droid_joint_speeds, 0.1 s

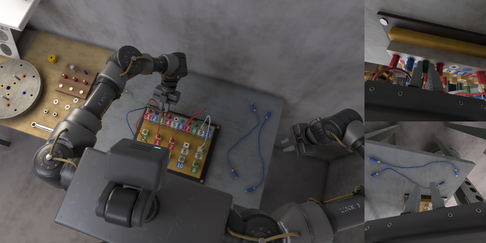R joints 98 62 -122 109 -59 12 21, 410 -381 198, -12 28 -95, -91 -42 0, 21. L joints 79 2 -132 59 -71 42 -38, 431 155 86, -61 4 -79, -5 -100 -1, 13. Torso joints 895. Base. Camera 83 -101 1238, 27 13 -95, 31 -95 -4

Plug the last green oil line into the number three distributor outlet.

[0.00, 0.00, 0.00, 0.00, 0.00, 0.00, 0.00, 0.81, 0.00, 0.00, 0.00, 0.00, 0.00, 0.00, 0.00, 1.00, 0.000, 0.000, 0.000, 0.00]
